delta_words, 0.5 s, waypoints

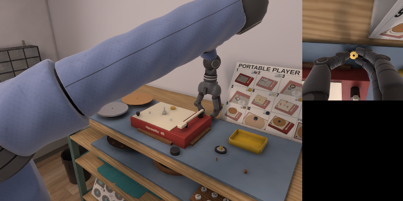R 262 472 925, -1 100 0, 75 1 -66, 14, tips 0 -19 176, 15 18 178, -15 18 177. Base. Camera 506, -1 39 92, 100 3 0

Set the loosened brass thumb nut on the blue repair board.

R tipaway 0 open 2t500498500i500502500m500502500 B500501500
